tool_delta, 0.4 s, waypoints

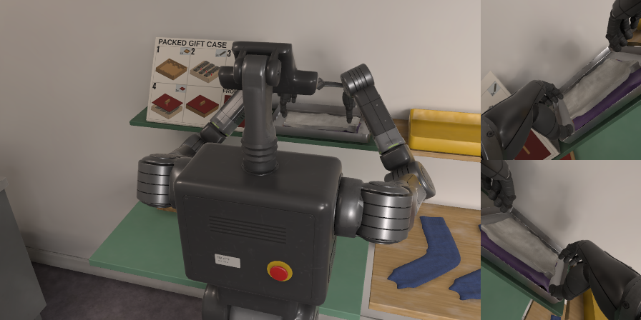R 310 599 1306, 9 96 27, 20 -28 94, 59, tips 15 10 124, 21 84 126, 4 84 125, -13 84 122, -28 86 109. L 126 599 1365, 8 96 26, -39 27 -88, 59, tips 15 -10 124, 21 -84 125, 4 -84 126, -13 -84 121, -28 -86 109. Base. Camera 1788, -2 50 86, 100 5 0

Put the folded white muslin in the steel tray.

R502475483500500500501t500500500i500501500m500501500r500501500l500501500 L502525483499500500501t500500500i500499500m500499500r500499500l500499500 B500500500
